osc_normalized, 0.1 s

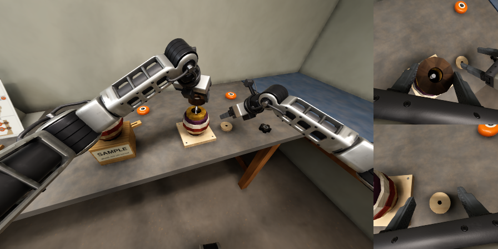R 564 -255 94, 61 23 -76, 35 -94 0, 82. L 551 -94 200, 51 -31 -81, -51 -86 0, 67. Base. Head -6 43. Camera 122 -9 461, 73 -8 -68, -11 -99 0

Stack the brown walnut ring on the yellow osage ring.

[0.004, 0.002, -0.084, 0.000, 0.000, 0.000, -0.49, 0.000, 0.003, -0.067, 0.000, 0.000, 0.000, 0.01, 0.000, 0.000, 0.000, 0.000, 0.000]
